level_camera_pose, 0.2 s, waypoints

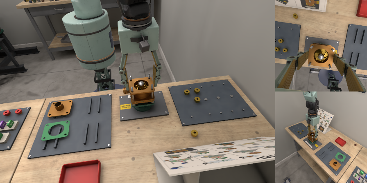R -14 420 469, 0 100 0, -99 0 -11, 101. Camera 563, -5 71 70, 100 7 0
R496605367500600500401500489101

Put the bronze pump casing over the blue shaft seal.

R496604367500600500401500488091
